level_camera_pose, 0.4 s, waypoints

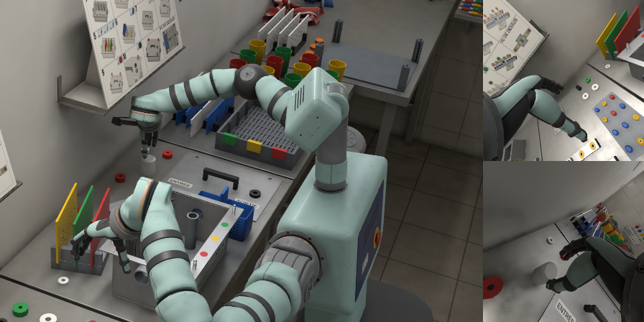R -135 1179 1924, 0 100 0, 19 0 98, 52, tips 12 7 104, 20 72 105, 5 72 105. L -156 976 1179, 0 100 0, 93 0 -36, 81, tips 13 10 103, 18 -89 104, 3 -90 105. Base. Camera 1256, 6 53 85, 99 -11 0
R466795731500600500519500598052t500500500i500500500m500500500 L461744545500600500593500464081t500500500i500500500m500500500 B500500500

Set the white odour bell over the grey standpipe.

R466802731500600500519500598043t500506500i500495500m500495500
